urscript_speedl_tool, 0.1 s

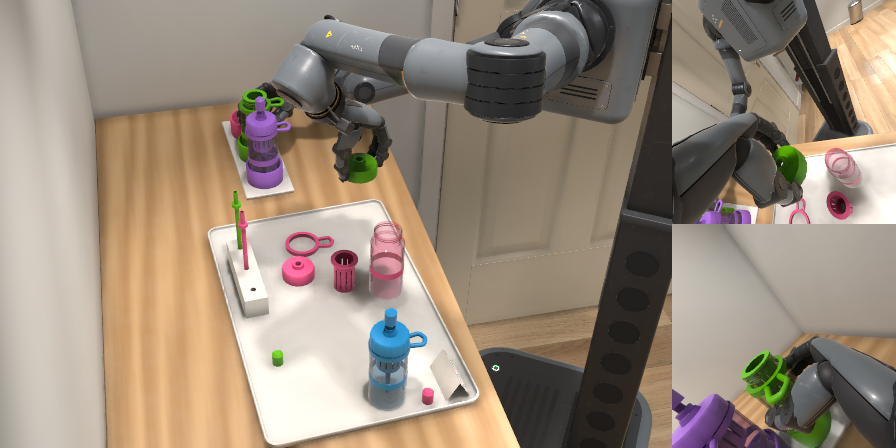R -163 1094 1645, -57 25 -78, -81 0 59, 51, tips 17 11 123, 26 78 125, 6 79 125, -14 43 56. L 37 938 1280, 0 100 -1, -74 -1 -68, 51, tips 17 -13 124, 27 -80 124, 6 -80 124, -14 -43 56. Camera 1183, 0 64 77, 100 0 0

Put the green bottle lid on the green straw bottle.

speedl(in_tool([0.000, 0.000, 0.000, 0.00, 0.00, 0.00]), a=5) # right
rq_move(160) # right
set_thumb([0.000, 0.000, 0.000]) # right
set_index([0.000, 0.000, 0.000]) # right
set_middle([0.000, 0.000, 0.000]) # right
set_ring([0.000, 0.000, 0.000]) # right
speedl(in_tool([-0.238, -0.106, -0.049, 0.01, 0.02, -1.16]), a=5) # left
rq_move(160) # left
set_thumb([0.000, 0.000, 0.000]) # left
set_index([0.000, 0.000, 0.000]) # left
set_middle([0.000, 0.000, 0.000]) # left
set_ring([0.000, 0.000, 0.000]) # left
